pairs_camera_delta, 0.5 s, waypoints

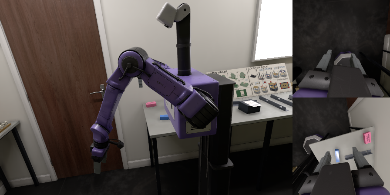R -45 -108 1396, 7 90 44, -5 -43 90, 71. L -220 326 827, -13 92 38, 16 -36 92, 61. Base. Camera 695, -10 -93 -35

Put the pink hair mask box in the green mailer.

R: position x=+61 y=-68 z=+190 rotation rx=+2.0 ry=-3.3 rz=-1.7 | L: position x=+0 y=+0 z=+0 | base forward=+0 left=+0 turn_left=+0.0
